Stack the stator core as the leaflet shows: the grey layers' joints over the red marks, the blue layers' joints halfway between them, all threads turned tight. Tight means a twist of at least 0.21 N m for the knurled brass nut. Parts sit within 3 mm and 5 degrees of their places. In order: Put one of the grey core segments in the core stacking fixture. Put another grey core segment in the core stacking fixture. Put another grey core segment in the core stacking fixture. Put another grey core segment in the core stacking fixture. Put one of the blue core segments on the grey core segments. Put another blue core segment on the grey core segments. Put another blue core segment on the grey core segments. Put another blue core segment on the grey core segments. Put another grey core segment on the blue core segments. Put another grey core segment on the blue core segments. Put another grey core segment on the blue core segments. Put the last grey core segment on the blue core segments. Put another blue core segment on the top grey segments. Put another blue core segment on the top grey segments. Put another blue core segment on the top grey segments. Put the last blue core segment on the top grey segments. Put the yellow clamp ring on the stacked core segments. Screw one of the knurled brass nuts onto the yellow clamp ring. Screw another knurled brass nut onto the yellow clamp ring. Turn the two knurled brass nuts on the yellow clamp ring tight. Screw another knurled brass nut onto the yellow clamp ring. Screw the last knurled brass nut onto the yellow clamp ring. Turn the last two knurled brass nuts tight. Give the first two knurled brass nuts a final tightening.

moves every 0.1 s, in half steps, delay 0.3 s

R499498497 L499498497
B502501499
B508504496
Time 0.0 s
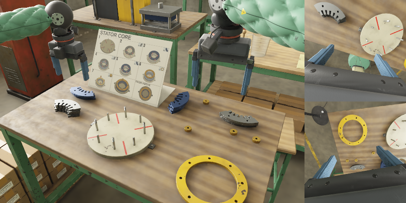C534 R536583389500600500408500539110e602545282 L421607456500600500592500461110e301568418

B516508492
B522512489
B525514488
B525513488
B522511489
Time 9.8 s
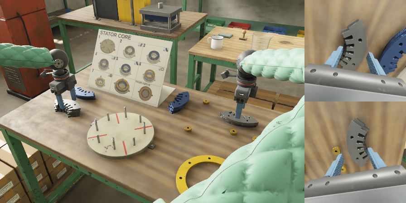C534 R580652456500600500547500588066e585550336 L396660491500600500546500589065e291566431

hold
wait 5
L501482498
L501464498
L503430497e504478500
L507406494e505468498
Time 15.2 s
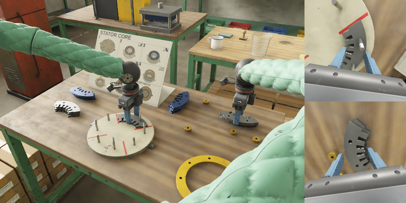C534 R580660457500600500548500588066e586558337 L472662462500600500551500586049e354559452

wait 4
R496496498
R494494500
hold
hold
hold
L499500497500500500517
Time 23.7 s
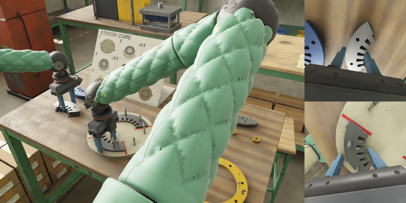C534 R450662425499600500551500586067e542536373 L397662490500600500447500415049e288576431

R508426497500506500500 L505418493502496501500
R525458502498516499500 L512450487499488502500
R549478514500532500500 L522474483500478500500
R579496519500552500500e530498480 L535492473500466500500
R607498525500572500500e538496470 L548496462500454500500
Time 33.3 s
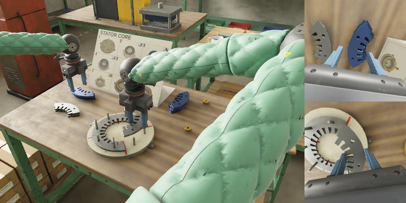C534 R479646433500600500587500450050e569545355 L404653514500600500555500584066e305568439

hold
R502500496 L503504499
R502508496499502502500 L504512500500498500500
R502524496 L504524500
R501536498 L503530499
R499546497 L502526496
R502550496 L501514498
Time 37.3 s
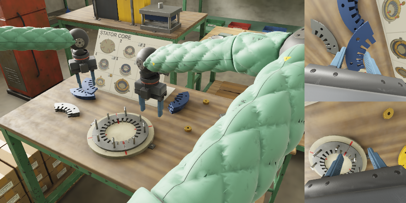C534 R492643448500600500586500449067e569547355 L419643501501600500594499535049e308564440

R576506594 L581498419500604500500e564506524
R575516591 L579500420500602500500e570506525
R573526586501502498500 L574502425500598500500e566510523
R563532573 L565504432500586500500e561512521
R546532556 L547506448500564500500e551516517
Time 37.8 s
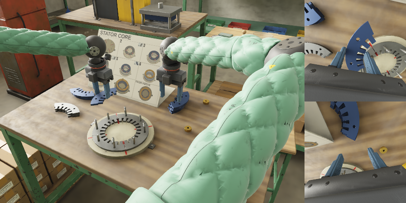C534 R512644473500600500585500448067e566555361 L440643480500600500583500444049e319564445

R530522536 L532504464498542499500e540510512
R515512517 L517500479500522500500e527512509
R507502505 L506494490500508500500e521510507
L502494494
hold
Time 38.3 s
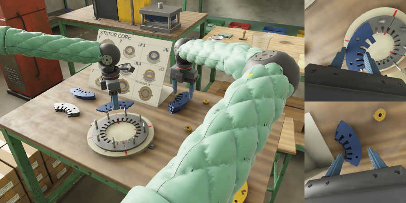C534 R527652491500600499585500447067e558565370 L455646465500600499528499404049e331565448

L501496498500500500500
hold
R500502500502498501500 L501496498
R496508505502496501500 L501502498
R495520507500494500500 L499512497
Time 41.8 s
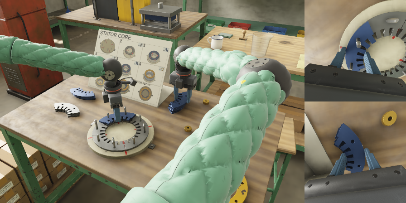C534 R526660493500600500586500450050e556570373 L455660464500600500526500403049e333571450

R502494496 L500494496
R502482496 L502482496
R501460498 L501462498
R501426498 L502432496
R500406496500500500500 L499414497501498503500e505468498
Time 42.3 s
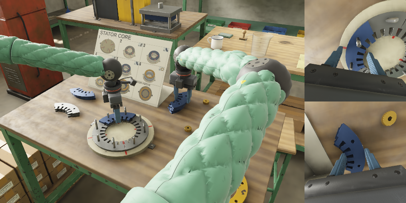C534 R526660493500600500587500450050e556570373 L455660464500600500526500403066e333571450

R498418490500498500500 L493430501501492503500e507476499
R494448482500494500500 L487460510500482500500e501488498
R487480469500488500500 L474488526500464500500
R478492454500482500500 L458496543500444500500
R464496435500474500500 L441498558500422500500
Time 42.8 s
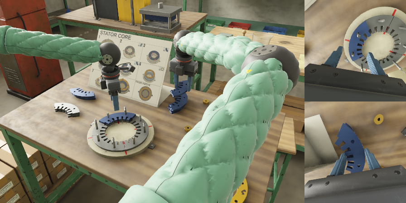C534 R526643492500600500587500451050e557562370 L454644465499600500530500405066e331564449

R451494426500470500500 L429496566500408500500e465506490
R438492420499466502500 L423496572500400500500e461506488
R430494423499464502500 L419496575500396500500e468504489
R425496430499464502500 L421498576500396500500
R423498436498464499500e493500506 L423498576502398501500
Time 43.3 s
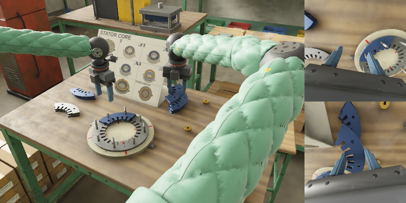C534 R517643478501600501595500470050e564558363 L441643479500600500580500440066e321564446

R420496437498464499500e490496509 L422506578500396500500
R419498439500464500500e488502513 L424514575500398500500
R423502440499466502500e491508511 L425526571499400502500
R434504445499470502500e487510516 L433534563501412503500
R450506453499476502500 L449536550502430501500
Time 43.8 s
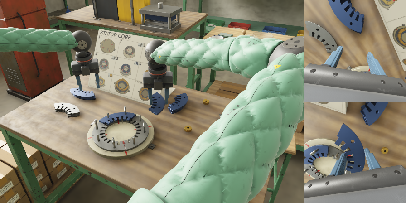C534 R499643463501600500600499499050e567554360 L422644497500600499598500520066e310565441

R463506463500482500500 L463532537502448501500
R478502476500490500500 L479520519502468501500
R490498487500496500500 L491508507502486501500
R496496494499498502500
hold
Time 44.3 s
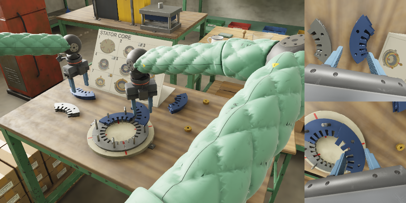C534 R483645450500600500597500524050e566553360 L406653513500600499560501580066e306569440

L502496496500500500500
hold
L499498497
R501500498 L497504501500494500500
R501508498 L497512503500488500500
R501522498 L498524506502486501500
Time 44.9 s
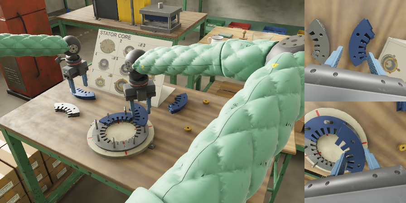C534 R482645449500600500597500526050e566554361 L405655514500600499554500584066e305570440

R501534498 L498530504502486501500e523512512
R501540498 L500526500
R502542496 L501512498
R502536496503500499500 L502502496
R502528496
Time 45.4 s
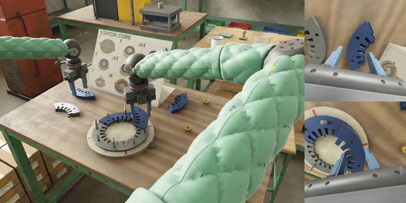C534 R481650449500600500597500526050e566557362 L404660516500600500546500589066e306571440

R501516498
R501506498e491512511 L501496498
hold
hold
L502496496500500500473
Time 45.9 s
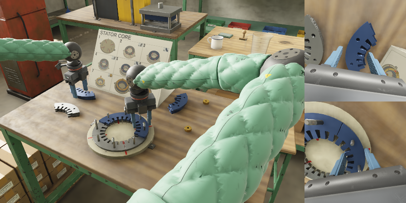C534 R482660449500600501597500526050e566562363 L404662516500600500545500589066e307572441

hold
hold
hold
hold
hold
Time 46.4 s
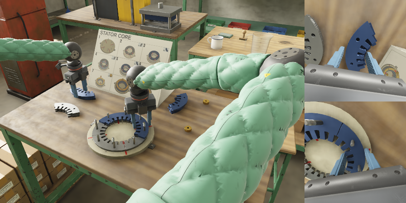C534 R482660449500600501597500526050e565561363 L404662516500600500545500589049e307572441

R502498496500500500517
hold
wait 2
R499494497 L499494497
R499482497 L499484497
R501462498498500499500 L501464498
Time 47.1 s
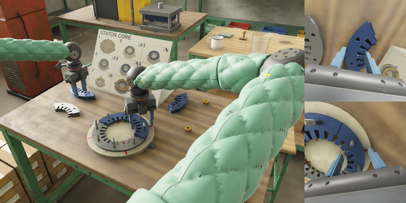C534 R482660449500600501597500526067e565561363 L404662516500600500545500589049e307572441

R502430496 L502428496
R502412496 L502404494
R504428500500502500500 L503408493502502501500e512474503
R512456507500506500500 L507434483502504501500e514476503
R526484521500512500500 L516464466500510500500
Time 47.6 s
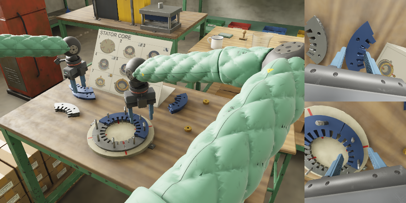C534 R482651449500600500597500526067e566558362 L404654516500600500546500589049e306570440

R539494536500518500500e491510511 L527488444500516500500
R553500550500526500500e489516515 L539496416500526500500
R563498558500532500500e489520517 L549494392500532500500
R569496563500536500500e485522520 L556492374500538500500
R571496564500536500500e482522523 L561494367499540502500
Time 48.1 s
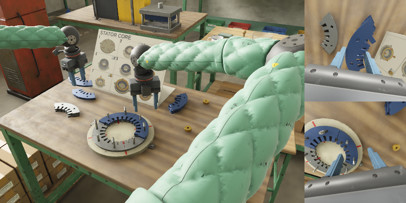C534 R488643455500600500599500516067e566553360 L408643508500600501553499585049e304564438

R570496566502534501500 L560494369497538501500
R569500568503534499500 L560494369498540499500
R572508567501536498500 L560498369498540499500e536498517
R568514565501536498500 L560498371500538500500e544492520
R565526562501534498500 L557502377500536500500e549494522
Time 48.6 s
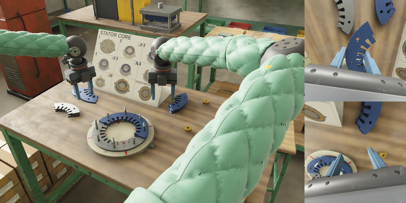C534 R504643470499600499599500487067e564556363 L421642479499600501576500565049e303563438

R560536555503530499500 L553504388500534500500e553500524
R549540544502524501500 L543508405498528499500e554504522
R535534530502518501500 L531506431498520499500e541502517
R521520517501510498500 L517502459498512499500e528506511
R510508508501504498500 L508498480500506500500
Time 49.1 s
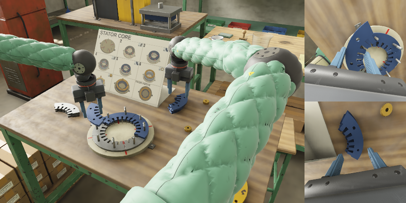C534 R522650489500600499590500456067e559563369 L437644445500600501594500533049e312561442

hold
R502498496
L502496496
hold
hold
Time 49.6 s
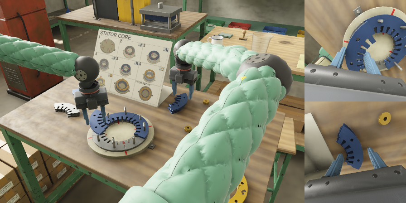C534 R526655493500600499587500450067e556568372 L440646438500600500597500526049e317560443

hold
hold
L501496498
R500496496
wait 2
R499498497
R495504496502496501500 L502500496
R492512494502490501500 L502506494
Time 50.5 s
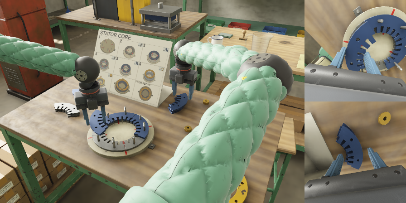C534 R526655492500600499587500450067e556568372 L440646438500600500597500526049e317560444

R494524493 L500518494
R495530496 L502530496
R499526497 L502538496
R501516498501500498500 L502540496
L500536496e514520508
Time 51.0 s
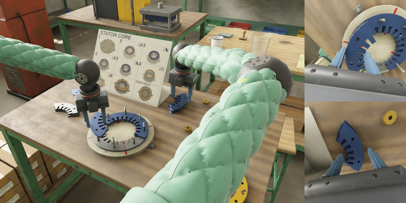C534 R525659492500600500589500454067e557569372 L440649438500600500597500526049e318562444

L502528496
L502516496
L502506496
L502500496
hold
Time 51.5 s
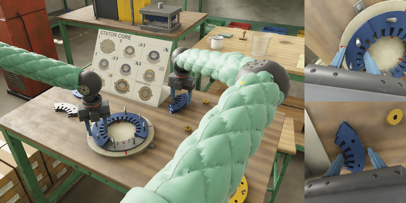C534 R525662492500600500589500454067e556571373 L440659438500600500597500526049e320566445

R502498496500500500473
hold
hold
hold
hold
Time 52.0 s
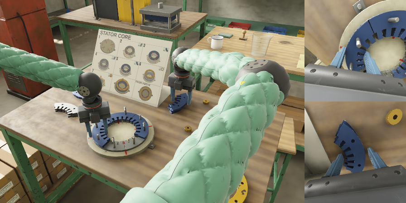C534 R525662492500600500589500454067e556571373 L440660438500600500597500526049e320567446

hold
hold
hold
L501494498
hold
hold
hold
L502498496500500500517
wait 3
R499492497 L499492497
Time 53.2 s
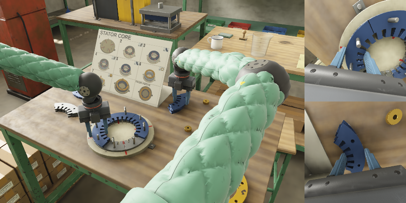C534 R525662492500600500589500454050e556571373 L440660438500600500597500526057e320567446

R499480497 L499478497
R500458496 L499456497
R502422496501500503500 L502426496
R500404496 L499414497499504502500e496466494
R497412492502502501500 L495434502499510502500
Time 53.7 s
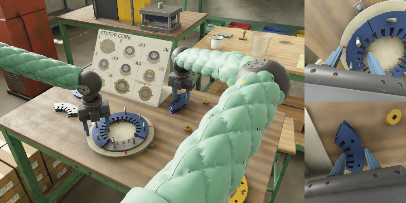C534 R525660492500600500589500454050e556571373 L440658438500600500597500526066e319567445

R488440482500506500500 L488464513500522500500
R473472465500512500500 L475488529500540500500
R456492445498518499500 L461496547500560500500e470514490
R439494423500524500500 L450498559500578500500e459518485
R427492409500528500500 L444496563500588500500e461518484
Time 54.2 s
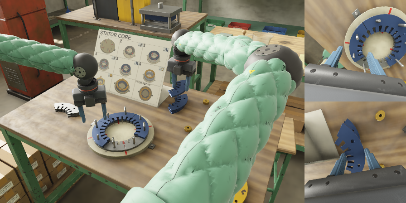C534 R523642490500600501587501452050e558561370 L438643439500600500599500515066e316560443

R422494401499532502500 L443496565502592501500e461520484
R421492403499532502500e508474486 L445496564502592501500e467518484
R423496403499534502500e503474488 L445498566502590501500e470518488
R419496402499534502500 L444498568502592501500e473516487
R419496402499532502500 L445502566502590501500e479514489
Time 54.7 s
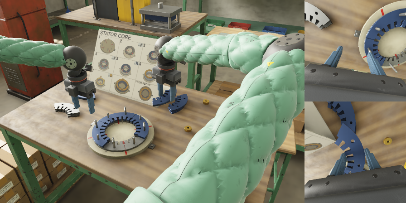C534 R505642469500600501573501432050e565553362 L425643456500600500584500445066e303563438

R421496398498532499500 L442508567500592500500
R422496401498534499500 L443514565499592502500
R418502399499534502500 L443528565502592501500
R418506399499534502500e480480511 L446538568502592501500e494522498
R430508413499528502500 L450544557502580501500e501520503
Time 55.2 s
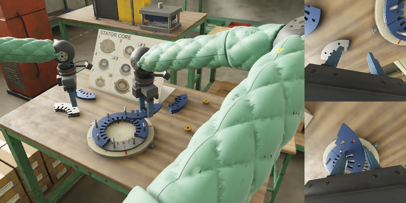C534 R485642445501600501550500414050e566543357 L410645474501600499517499401066e293567432

R447506435500520500500 L465538544502560501500e503514503
R469504459500512500500 L479528524502536501500
R486500477500508500500 L492512510502518501500
L499502502
L501498498500502500500
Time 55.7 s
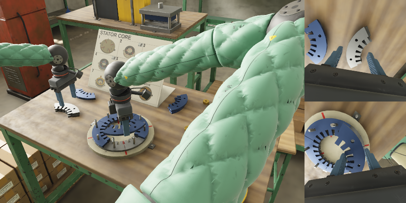C534 R467645424500600501528501404050e562537357 L397655489500600500451500413066e288572430

hold
R499496497
hold
hold
R501500498 L497504497502498501500
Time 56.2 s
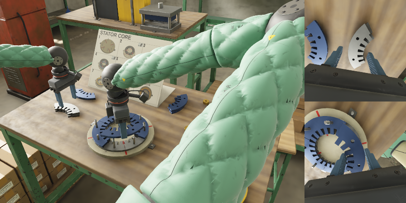C534 R466645422500600501526501403050e561536357 L397657490500600500447500415066e288573430

R501506498 L495514496502494501500
R501520498499500502500 L492526494500492500500
R501532498 L493530497500492500500
R501540498 L494524498
R499540497500500500500e489528526 L499514497
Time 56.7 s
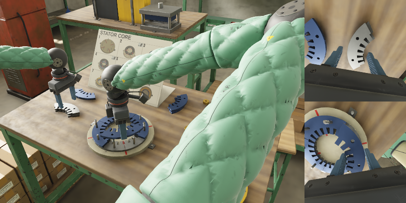C534 R466647423500600501526500403050e561537358 L396659490500600500449500414066e288574430

R500538496
R500532496 L501500498
R500518496
R501506498
hold
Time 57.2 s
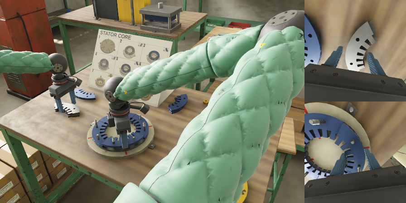C534 R466658423500600500526500403050e560543362 L395664490500600500451500413066e288575430

L500494496500500500473
hold
hold
hold
hold
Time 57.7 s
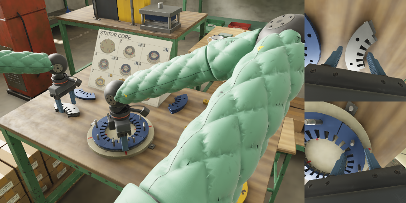C534 R466660423500600500526500403050e560544363 L395664489500600500451500413066e288575430

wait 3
R499500497500500500517
hold
hold
R502498496
R502488496 L501492498
R502474496 L501482498
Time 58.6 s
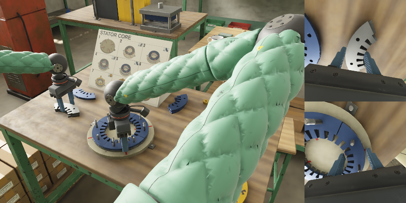C534 R466660423500600500526500403066e560545363 L395664489500600500452500413049e288575430

R501448498 L501456498
R502420496 L502420496
R505416498500498500500 L502400496
R515442500500492500500e503482486 L504406495501498498500e504474500
R537472509500478500500 L510432491500492500500
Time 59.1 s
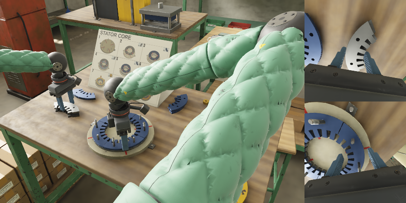C534 R466656423500600500526500403067e561542361 L395661490500600500451500413049e287575430

R567488521500462500500 L521462487500484500500
R598498530500444500500 L533484477500472500500
R621500537500432500500 L544494466500460500500
R636498539500422500500 L554494458500450500500
R636496539500418500500e549542460 L558494453500446500500e545490527
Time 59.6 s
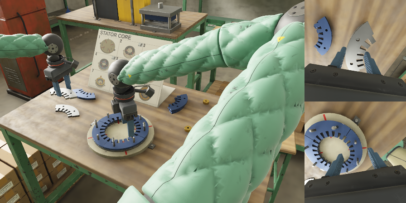C534 R471643424500600500536500407067e566538353 L396643489500600501455501411049e286569428

R639496540503416499500e541540463 L559494451500444500500e549486529
R640496543503416499500e537542468 L560494449500442500500e551488530
R640498543501418498500e532546474 L562494450500440500500e554494531
R638498542501418498500e525544482 L563494452500442500500e557492530
R638500542500418500500e518542488 L563496452500442500500e559492531
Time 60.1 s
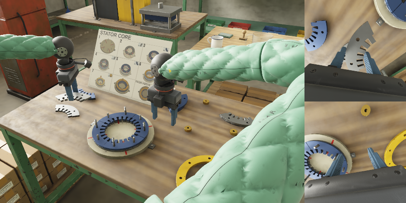C534 R507643435500600500589500454067e581547340 L410643478500600501499501400049e293567433

R638506542500418500500e513544495 L561496452500442500500e557494530
R638512542503418499500e509546504 L562498450498442499500e559496529
R635526540503418499500e504552512 L561500452498442499500e564496529
R635538540503418499500 L561504452500442500500e568494528
R616546535501430498500 L552504459500452500500
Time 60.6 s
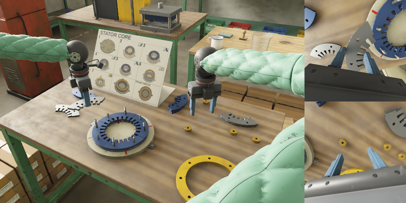C534 R543644447500600499597501526067e589556332 L426643466499600501550501413049e305564439

R593544527501444498500 L542506466501462498500
R557530519501464498500 L526502478501474498500
R527516509503480499500 L512498487500486500500
R507502503 L503496493
R501500498
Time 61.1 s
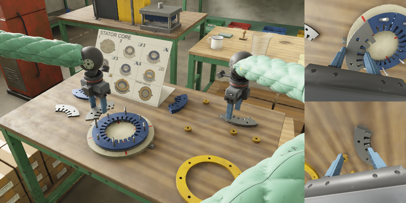C534 R575654457500600499561501579067e590568333 L441645456499600500583501444049e317562444

hold
hold
hold
hold
hold
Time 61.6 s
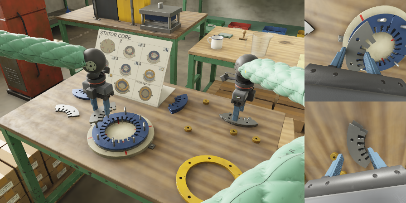C534 R579657458500600500554500584067e590570334 L442646454499600500586501450049e319562445

R496496498
L496494498
R498496499
hold
hold
R503504497500492500500 L502500496501498498500
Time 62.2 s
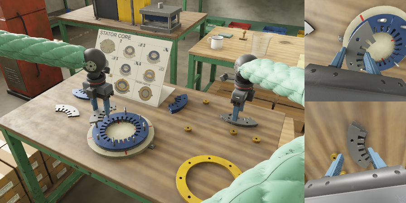C534 R579657458500600500554500584067e590570334 L442646454499600500586501450049e319562444

R507514499500486500500 L502504496
R510524498500486500500 L500516496501498498500
R507530499500486500500 L499526497
R505524498 L499534497e516518509
R501516498500496500500 L499536497e516516509
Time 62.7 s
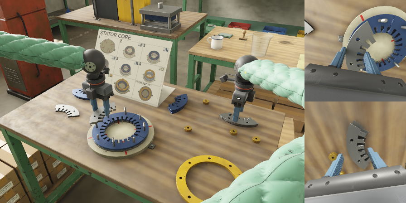C534 R580658458500600500550500587067e590571334 L442646454500600500587500450049e319563444

R501504498 L499530497
L500526496
L499514497
L499504497
L499498497
